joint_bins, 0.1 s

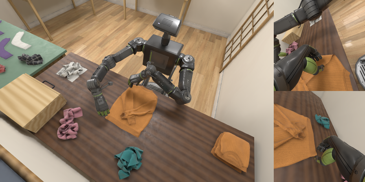R joints 81 24 -57 52 85 -74 -33, 658 -145 75, 2 3 -100, 58 82 4, 22, tips 15 29 124, 21 66 125, 4 66 125, -12 67 122, -28 69 109. L joints 80 17 -66 115 75 -79 23, 360 -80 96, 0 1 -100, -32 95 1, 22, tips 15 -28 124, 21 -65 125, 4 -66 125, -12 -66 121, -28 -68 109. Torso joints 246. Base. Camera 899 189 886, -51 -23 -83, -48 88 5

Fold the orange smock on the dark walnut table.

126 128 128 128 127 130 127 62 128 128 128 128 128 128 128 128 128 128 128 128 128 128 128 126 123 124 124 125 131 124 59 128 128 128 128 128 128 128 128 128 128 128 128 128 128 128 128 128 128 128
